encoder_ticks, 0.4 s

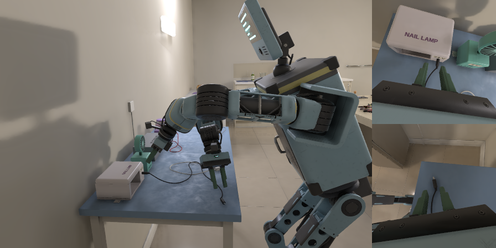R joints 110 -1 -105 91 -81 43 -24, 356 193 56, -20 53 -83, 94 35 0, 28. L joints 127 19 -117 87 66 -56 -100, 655 90 119, 57 -1 -82, -1 -100 0, 29. Torso joints 427. Base. Camera 356 1072 519, 13 -96 -24, -99 -13 -4
3301,2032,853,3088,1126,2535,1773,28,3491,2263,716,3037,2803,1410,912,29,427,0,0,2048

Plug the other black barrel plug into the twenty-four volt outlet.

3304,2029,852,3078,1144,2532,1758,28,3546,2325,729,3083,2850,1390,860,29,426,0,0,2048
